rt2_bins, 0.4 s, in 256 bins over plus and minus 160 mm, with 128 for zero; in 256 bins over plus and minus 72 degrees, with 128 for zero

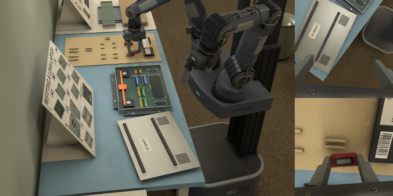R 406 -283 829, 0 0 -100, -100 -1 0, 46. L 359 411 1114, 11 -26 -96, -92 -39 0, 110. Base. Camera 866 1501 1907, -23 -76 -60, -96 28 1

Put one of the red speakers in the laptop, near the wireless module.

0 103 210 131 128 128 117 170 128 129 128 128 128 128 0 128 128 128
